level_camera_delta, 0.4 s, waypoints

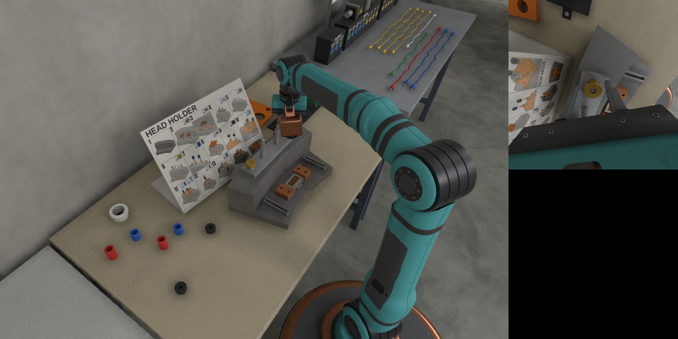R 118 787 966, 0 100 0, 99 0 -10, 41. Base. Camera 949, 0 72 70, 100 -1 0

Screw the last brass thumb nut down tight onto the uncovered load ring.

R500500500500477500460 B500501500
